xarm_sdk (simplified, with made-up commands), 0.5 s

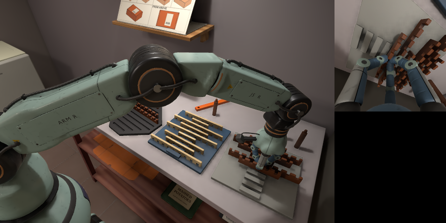R 481 -465 908, 0 0 -100, 100 7 0, 2, tips 0 -14 146, 5 3 147, -6 3 146. Camera -14 -469 1455, 61 48 -63, 60 -80 -3
arm.set_servo_cartesian([481.0, -465.4, 907.5, 179.8, -0.3, 93.7])
arm.set_gripper_position(14)
arm.move_thumb(0.0, -14.1, 146.4)
arm.move_index(5.2, 3.4, 146.5)
arm.move_middle(-6.3, 3.4, 146.0)

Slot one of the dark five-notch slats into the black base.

arm.set_servo_cartesian([491.9, -376.1, 936.2, 179.8, -0.6, 92.2])
arm.set_gripper_position(0)
arm.move_thumb(0.0, -4.4, 141.7)
arm.move_index(-7.1, -4.2, 138.2)
arm.move_middle(4.9, -3.0, 138.8)
